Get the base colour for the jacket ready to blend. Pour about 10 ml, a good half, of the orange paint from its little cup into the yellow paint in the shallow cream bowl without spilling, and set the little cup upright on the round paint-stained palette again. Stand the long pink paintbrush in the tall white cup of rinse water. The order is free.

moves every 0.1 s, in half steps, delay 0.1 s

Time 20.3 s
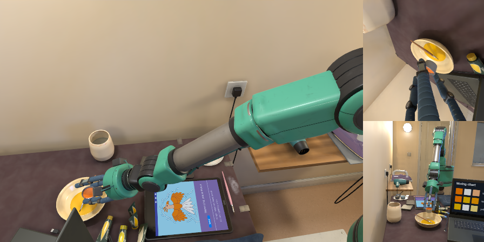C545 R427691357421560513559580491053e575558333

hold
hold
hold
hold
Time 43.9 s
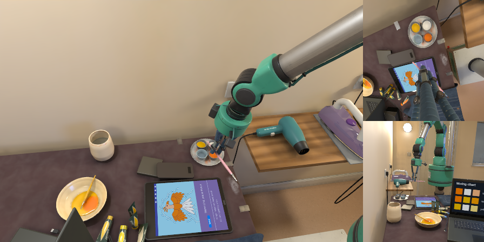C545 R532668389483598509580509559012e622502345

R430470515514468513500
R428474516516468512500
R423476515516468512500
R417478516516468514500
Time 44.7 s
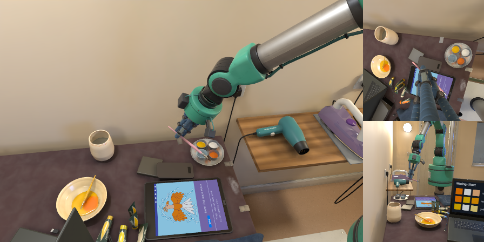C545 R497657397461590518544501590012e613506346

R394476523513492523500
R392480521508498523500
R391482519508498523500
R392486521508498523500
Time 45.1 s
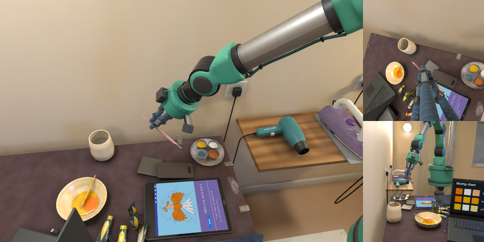C545 R478652401449583522538499592012e607510347

R392488523508498521500
R394492523507498519500
R398498520505498517500
R411500516504498513500
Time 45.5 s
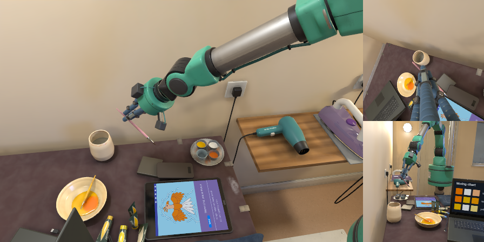C545 R455650406438575525536499593012e597520350

R429502513503498510500
R453502509
R472500505
R488500501
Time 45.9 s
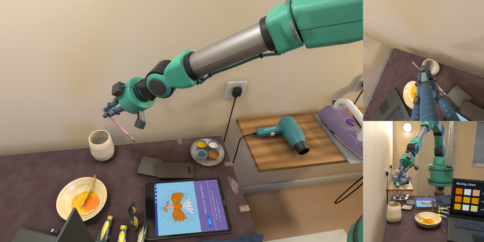C545 R439651409433570525535500594012e588528352

hold
R500500500
hold
hold
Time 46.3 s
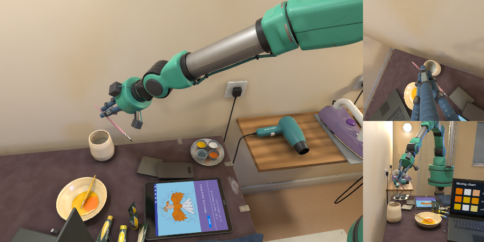C545 R438651409433570525535500594012e587529352

R494500502
R485500506501500502500
R470500510
R454498515503500503500
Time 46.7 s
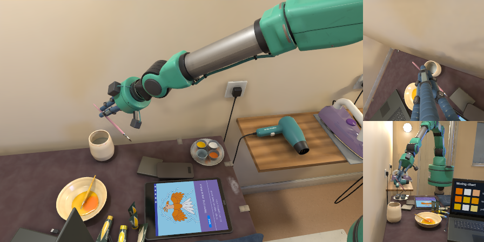C545 R436651410433570525535500594012e586530353

R439496521505500509500
R428496524506500515500
R421492528508500521500
R422494526508500523500
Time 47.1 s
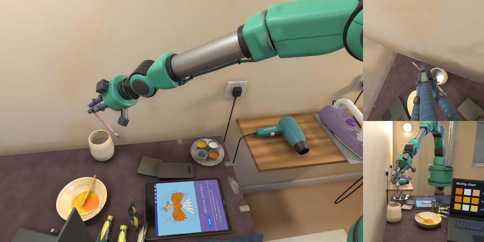C545 R424650414429565527535499594012e580538355

R437516521509500525500
R459540516509500525500
R491564505508500523500
R517574495507500517500
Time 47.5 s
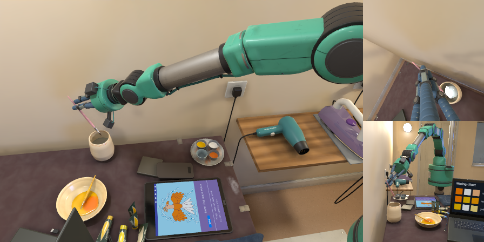C545 R410654419420553530535500594012e573551357

R526574491503500512500
R525574491502500508500
R521566492
R515550494
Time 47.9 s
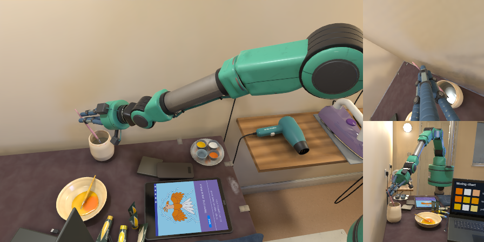C545 R414670417416544532535500594012e572560358

R510536497
R508528498
R506520498
R504516499500500500525
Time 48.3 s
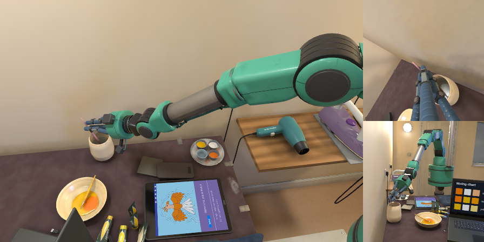C545 R417678417416543532535500594012e572565358

R504508499
hold
hold
hold
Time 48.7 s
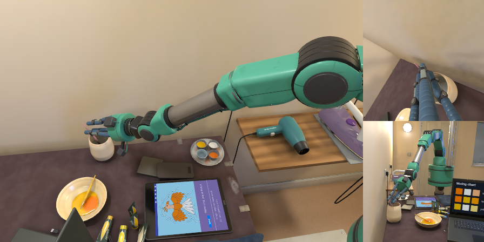C545 R417680416416543532535500594036e571566358

hold
hold
hold
R508494498499500498500
